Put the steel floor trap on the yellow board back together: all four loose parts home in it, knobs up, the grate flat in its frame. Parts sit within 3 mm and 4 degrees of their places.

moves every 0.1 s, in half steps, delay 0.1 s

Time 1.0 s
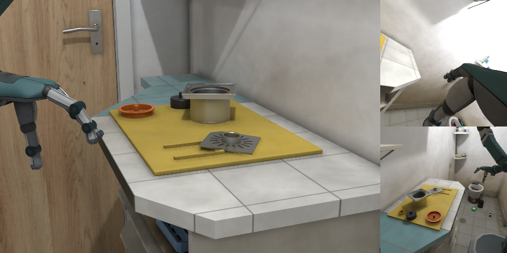C517 R454557419545588486581453466096t515488623i521606624m504606625e464461411

hold
B505500500
B518500500
B532500500
B537500500
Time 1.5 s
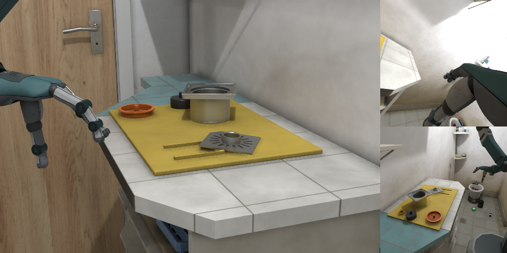C517 R460557420545588486581453466096t515488623i521606624m504606625e471461412

B529500500
B514500500
hold
hold
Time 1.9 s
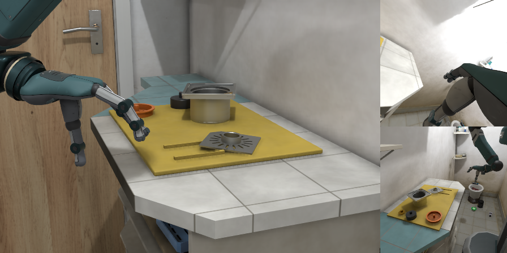C517 R468557422545588486582453466096t515488623i521606624m504606625e478461414

hold
hold
hold
hold
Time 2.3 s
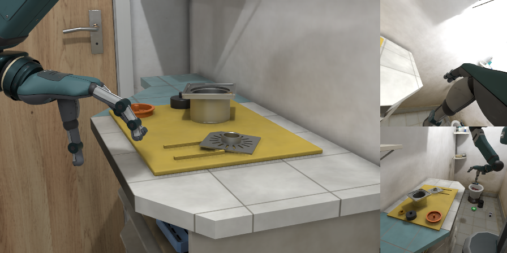C517 R468557422545588486582453466096t515488623i521606624m504606625e478461414

hold
hold
hold
Ri499500500m500493500
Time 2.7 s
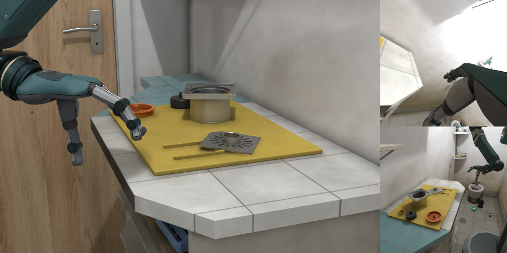C517 R468557422545588486582453466096t515488623i521606624m504606625e478461414

Ri497500500m500467494
Ri495500500m501445473
Ri495500500m502450457
Rm502473461
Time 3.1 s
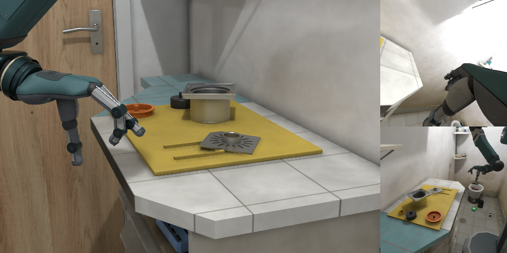C517 R468557422545588486582453466076t515488623i517605624m505552600e478461414

hold
Rm500498492
Rm500499494
hold
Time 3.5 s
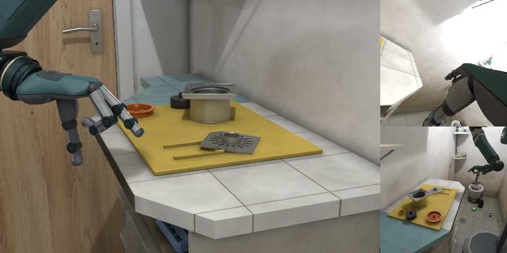C517 R468557422545588486582453466072t515488623i515605624m506544577e478461414

hold
hold
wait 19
R500500504500498500500t500501501i500498501
R504504523499490502500t500512502i500483502
